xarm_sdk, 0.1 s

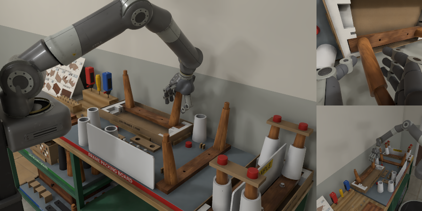R 742 24 961, 14 38 -91, 1 92 39, 64, tips 0 -43 176, 30 41 178, 0 44 178, -30 41 178. Base. Camera -206 -923 1515, 60 70 -39, 75 -66 0
arm.set_servo_cartesian([742.0, 24.3, 960.7, 156.9, 7.4, 176.4])
arm.set_gripper_position(359)
arm.move_thumb(0.0, -43.1, 175.9)
arm.move_index(30.3, 40.6, 177.8)
arm.move_middle(0.0, 44.5, 178.3)
arm.move_ring(-30.3, 41.2, 178.0)
base.move(0.0, 0.0, 0.0)

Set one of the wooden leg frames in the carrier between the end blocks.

arm.set_servo_cartesian([742.6, 18.5, 991.7, 156.8, 7.3, 176.4])
arm.set_gripper_position(351)
arm.move_thumb(0.0, -42.7, 175.9)
arm.move_index(30.3, 41.0, 177.6)
arm.move_middle(0.0, 43.2, 178.2)
arm.move_ring(-30.3, 41.4, 178.0)
base.move(-0.2, 0.0, 0.0)
